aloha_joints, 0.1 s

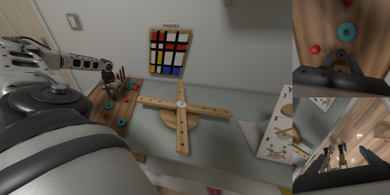R joints 115 50 -92 117 -68 98 -112, 363 -178 269, 0 0 -100, 0 -100 0, 110. L joints 58 102 -85 92 96 -64 23, 268 587 35, 0 0 -100, -56 83 0, 47. Torso joints 391. Base. Head 49 41. Camera 95 64 472, 49 57 -66, 76 -65 0
[1.013, 1.775, -1.475, 1.601, 1.674, -1.117, 0.400, 0.42, 2.003, 0.865, -1.609, 2.034, -1.188, 1.703, -1.952, 1.00, 0.391, 0.000, 0.000, 0.000, 0.859, 0.721]

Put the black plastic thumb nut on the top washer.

[0.999, 1.758, -1.495, 1.587, 1.674, -1.084, 0.401, 0.42, 2.004, 0.865, -1.609, 2.034, -1.188, 1.703, -1.952, 1.00, 0.391, 0.000, 0.000, 0.000, 0.859, 0.721]
